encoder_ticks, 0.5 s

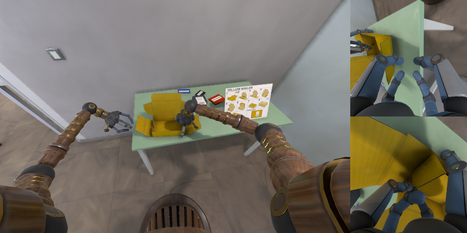R joints 43 61 -96 103 48 -78 -18, 710 -106 45, 28 10 -95, 15 98 14, 0, tips 0 4 170, 114 0 177, -3 20 175, 26 0 113. L joints 66 53 -80 80 93 -84 -35, 688 325 71, 1 -67 -74, -71 51 -47, 43, tips 0 32 179, 31 0 179, 0 -31 179, -31 0 179. Torso joints 375. Base. Camera 115 -3 817, 66 -4 -75, -6 -100 0
2538,2743,954,3214,2598,1164,1842,0,0,4,170,114,0,177,-3,20,175,26,0,113,2794,2656,1143,2962,3110,1091,1649,43,0,32,179,31,0,179,0,-31,179,-31,0,179,375,0,0,2048

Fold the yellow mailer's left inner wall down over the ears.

2538,2742,951,3214,2593,1165,1844,0,0,16,159,115,-1,176,0,1,165,25,0,113,2760,2616,1157,2967,3148,1118,1655,43,0,32,179,32,0,179,0,-32,179,-32,0,179,375,0,0,2048
